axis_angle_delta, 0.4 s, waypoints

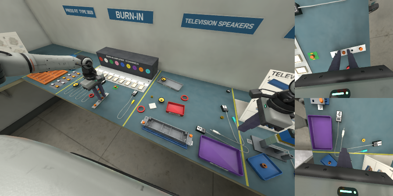R 469 -330 102, 1 0 -100, 97 -23 1, 0. L 496 472 25, 0 0 -100, -98 17 0, 26. Base. Camera 145 24 528, 64 21 -74, 31 -95 0

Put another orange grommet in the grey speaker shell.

right gripper: 0.0
left position: 0.0 0.0 0.1; gripper: 0.9
base: 0.0 0.0 0.0
